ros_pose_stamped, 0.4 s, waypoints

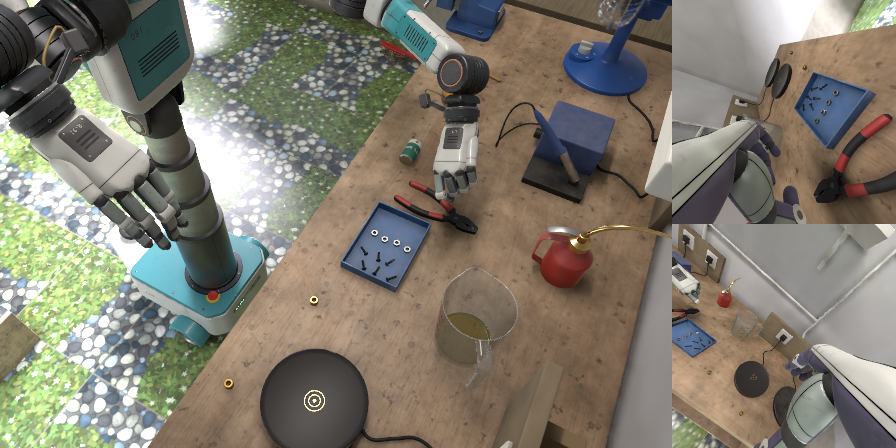R 421 -387 402, 0 0 -100, 100 0 0, 93, tips 15 -10 122, 21 103 119, 4 105 123, -13 105 119, -28 101 98. L 707 68 104, 44 -4 -90, 0 100 -4, 23, tips 16 -19 106, 16 -77 105, 6 -36 87, -9 -31 78, -19 -32 71. Camera 805 -608 905, -27 51 -82, 88 48 1
right_pose: {position: {x: 0.4210, y: -0.3866, z: 0.4015}, orientation: {x: -0.707, y: -0.708, z: 0.000, w: 0.000}}
right_gripper: {position: 0.0931}
right_thumb: {thumb_x: 0.0148, thumb_y: -0.0097, thumb_z: 0.1220}
right_index: {index_x: 0.0213, index_y: 0.1034, index_z: 0.1191}
right_middle: {middle_x: 0.0039, middle_y: 0.1051, middle_z: 0.1229}
right_ring: {ring_x: -0.0126, ring_y: 0.1054, ring_z: 0.1195}
right_little: {little_x: -0.0284, little_y: 0.1015, little_z: 0.0984}
left_pose: {position: {x: 0.7072, y: 0.0683, z: 0.1038}, orientation: {x: -0.005, y: 0.974, z: -0.020, w: 0.224}}
left_gripper: {position: 0.0231}
left_thumb: {thumb_x: 0.0162, thumb_y: -0.0188, thumb_z: 0.1059}
left_index: {index_x: 0.0163, index_y: -0.0774, index_z: 0.1054}
left_middle: {middle_x: 0.0061, middle_y: -0.0365, middle_z: 0.0868}
left_ring: {ring_x: -0.0087, ring_y: -0.0312, ring_z: 0.0784}
left_little: {little_x: -0.0186, little_y: -0.0318, little_z: 0.0707}

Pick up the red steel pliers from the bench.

right_pose: {position: {x: 0.4215, y: -0.3873, z: 0.4016}, orientation: {x: -0.706, y: -0.708, z: 0.000, w: 0.000}}
left_pose: {position: {x: 0.7225, y: 0.0808, z: 0.0394}, orientation: {x: 0.073, y: 0.961, z: -0.019, w: 0.265}}
left_gripper: {position: 0.0233}
left_thumb: {thumb_x: 0.0163, thumb_y: -0.0186, thumb_z: 0.1059}
left_index: {index_x: 0.0161, index_y: -0.0775, index_z: 0.1054}
left_middle: {middle_x: 0.0061, middle_y: -0.0366, middle_z: 0.0870}
left_ring: {ring_x: -0.0088, ring_y: -0.0311, ring_z: 0.0780}
left_little: {little_x: -0.0182, little_y: -0.0321, little_z: 0.0713}
